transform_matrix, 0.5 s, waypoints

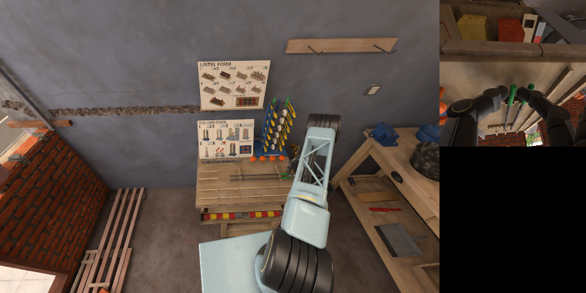R 624 -415 48, -9 51 -86, -99 6 14, 13, tips 0 -20 176, 30 125 157, 0 17 178, -30 125 157. Base. Camera 19 190 1078, 67 -11 -74, -16 -99 0
matrix: -0.118 -0.989 -0.089 0.624 -0.859 0.057 0.508 -0.415 -0.498 0.137 -0.856 0.048; gripper: 0.013; thumb: 0.000 -0.020 0.176; index: 0.030 0.125 0.157; middle: 0.000 0.017 0.178; ring: -0.030 0.125 0.157
base: 0.000 0.000 0.000

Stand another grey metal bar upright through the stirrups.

matrix: -0.130 -0.987 -0.092 0.623 -0.858 0.066 0.510 -0.411 -0.497 0.145 -0.856 0.042; gripper: 0.009; thumb: 0.000 -0.016 0.176; middle: 0.000 0.013 0.178; ring: -0.030 0.126 0.156
